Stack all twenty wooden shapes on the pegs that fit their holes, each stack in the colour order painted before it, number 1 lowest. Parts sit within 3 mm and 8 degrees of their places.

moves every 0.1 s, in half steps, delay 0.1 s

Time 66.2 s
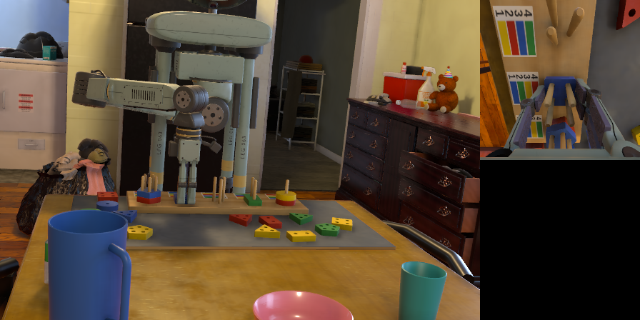C512 R472601621500600500522500402050e397545672

hold
hold
hold
R500488500
R500466500
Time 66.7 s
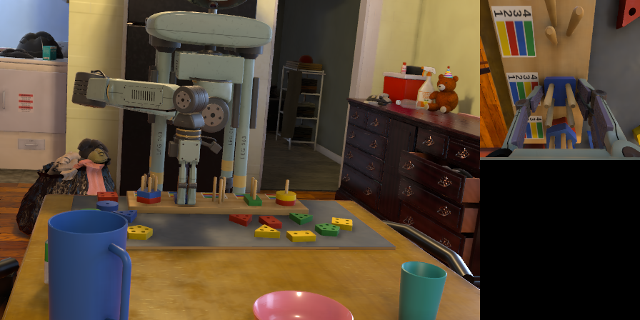C512 R472601621500600500521500402061e398545672

R500438500
R500414500500502500500
R497404495500504500510
R495410482500506500500
R487446457
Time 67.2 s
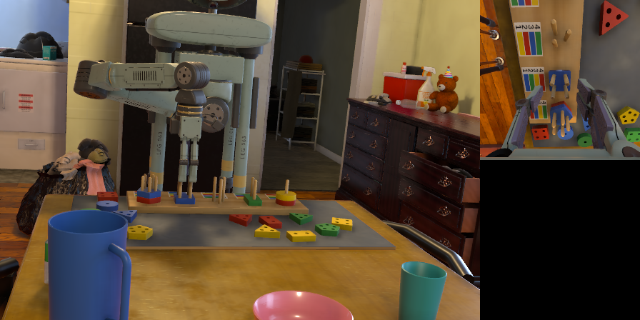C512 R472582620500600499519499402062e400535672

R477492426503504501500
R468528404503506501500
R466540396500506500500
R467540398498506501500
R466540396
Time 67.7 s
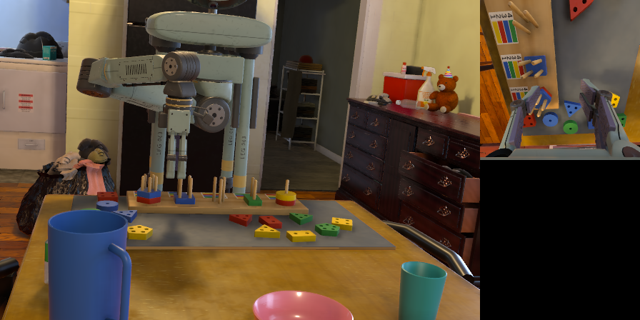C512 R465583599501600501514501401071e404537662

R465542394498504501500
R466542396498506501500
R467542402496506502500
R469542408496506502500
R474540425
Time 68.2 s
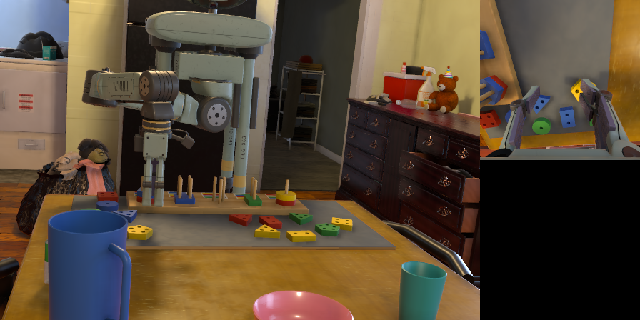C512 R456593573500600501510501400071e412543648

R483536446498504501500
R489526470
R495512487
hold
hold
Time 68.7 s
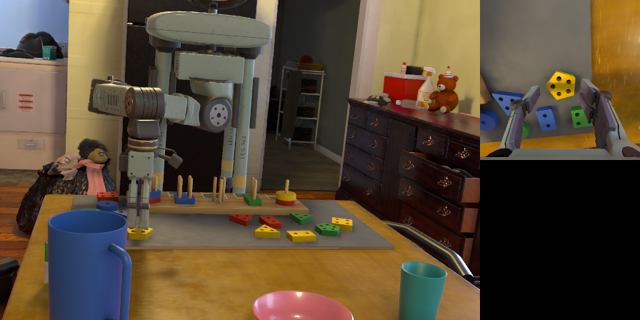C512 R453599562500600501507501400071e416546644

hold
R500512500
R500524500
R500528500
R500524500500500500490
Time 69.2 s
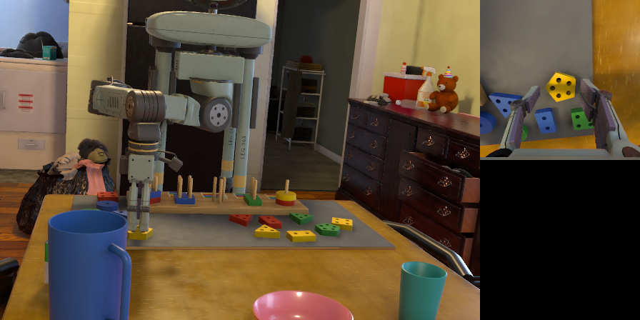C512 R453603563500600501507501400070e415548644

R500518500
R500512500
hold
hold
R500500500499500498489
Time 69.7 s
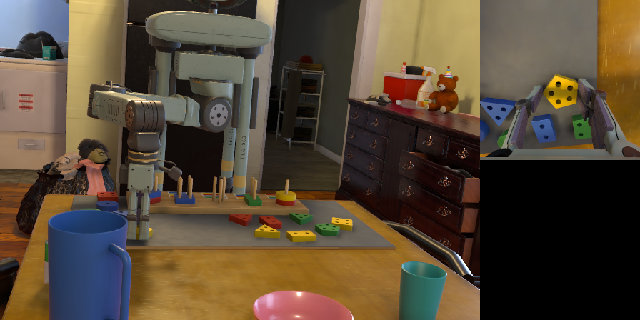C512 R453606563500600500507501400061e415549644

hold
hold
hold
R498498501
R498482505
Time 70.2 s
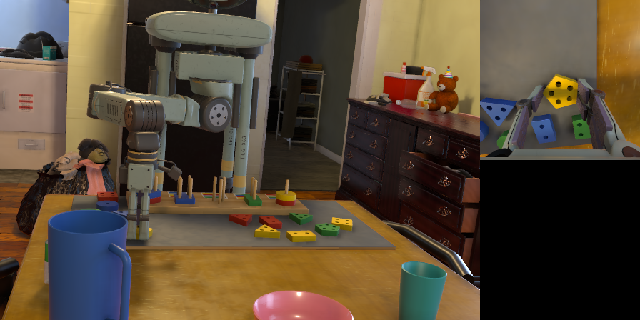C512 R453606563500600500508500400057e415549644

R499462514
R500444538498508501500
R497438563501518502500
R495436582502524499500
R496436590502524499500
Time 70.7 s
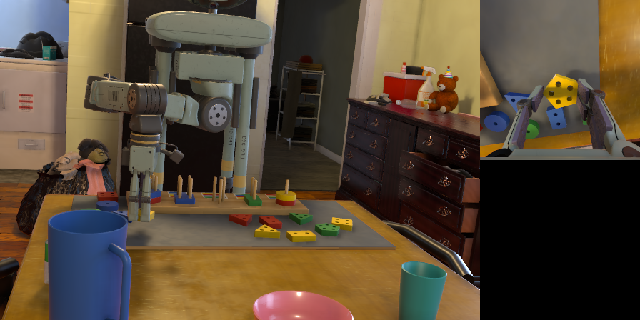C512 R452594572500600499499499400057e409542653

R494442596502524499500
R495450598502524499500
R494462605502524499500
R493474607503522501500
R494488605504522500500
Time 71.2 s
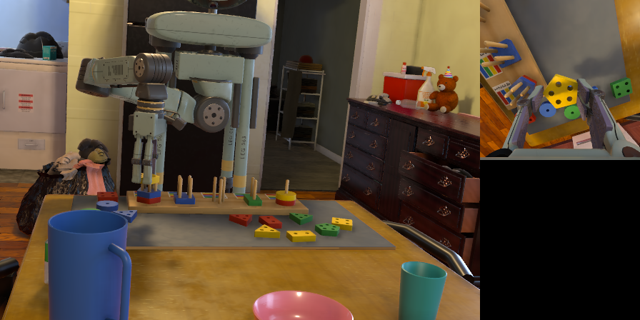C512 R451581598500600499478499402057e399534674

R495502593504522498500
R497512567502522499500
R498518544502518499500
R499512519502510499500
R500506504
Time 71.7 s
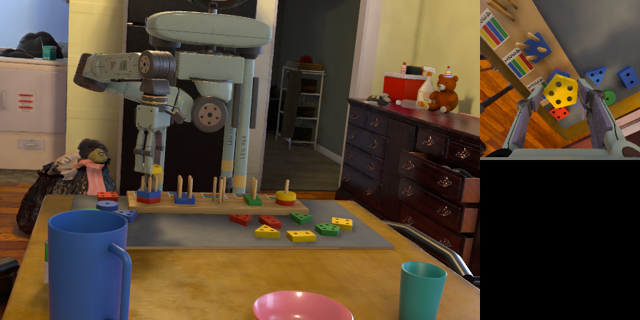C512 R450583616500600500461500408057e395534687

hold
hold
R500504500
R502508499500498500500
R502514499
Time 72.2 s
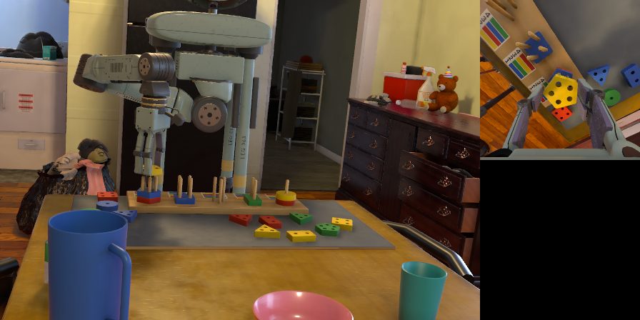C512 R450584616500600500460500408057e395535687

R500518500
R500524500
R500530500
R500532500
R500532500
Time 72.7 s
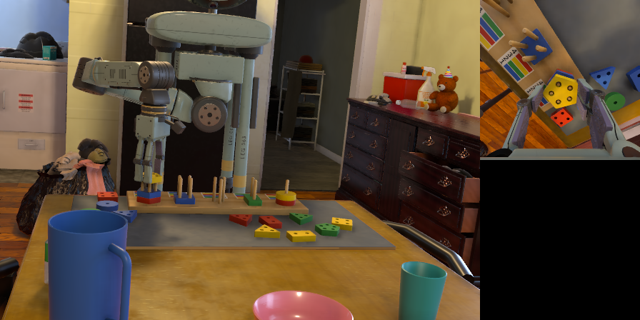C512 R450590616500600500461500408057e394538687

R500524500
R500516500
hold
hold
R500502500500500500510
